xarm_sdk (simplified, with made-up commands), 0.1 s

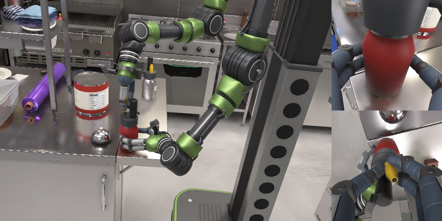R 470 214 172, 3 0 -100, -7 -100 0, 0, tips 0 -9 144, 12 10 146, -12 5 144. L 450 220 57, 88 -45 -17, -45 -89 0, 57, tips 0 38 145, 12 -36 146, -12 -36 146. Base. Camera 330 1110 652, 0 -88 -48, -99 -5 9
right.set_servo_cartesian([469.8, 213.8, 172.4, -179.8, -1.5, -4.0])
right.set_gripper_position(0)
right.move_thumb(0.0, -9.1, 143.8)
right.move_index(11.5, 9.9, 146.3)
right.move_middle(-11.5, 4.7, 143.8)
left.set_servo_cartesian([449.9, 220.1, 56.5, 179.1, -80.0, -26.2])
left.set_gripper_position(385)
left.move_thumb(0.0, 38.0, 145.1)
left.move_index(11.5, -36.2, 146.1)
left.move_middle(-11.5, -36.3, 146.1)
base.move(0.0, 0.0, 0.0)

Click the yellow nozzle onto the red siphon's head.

right.set_servo_cartesian([469.7, 213.2, 179.8, -179.9, -1.4, -4.0])
right.move_thumb(0.0, -0.2, 140.7)
right.move_index(11.5, -0.5, 141.5)
right.move_middle(-11.5, 0.6, 142.7)
left.set_servo_cartesian([450.0, 220.2, 55.5, 179.1, -79.9, -26.1])
left.set_gripper_position(284)
left.move_thumb(0.0, 11.6, 139.0)
left.move_index(11.5, -14.9, 141.7)
left.move_middle(-11.5, -14.8, 141.7)
base.move(-0.1, 0.1, 0.0)
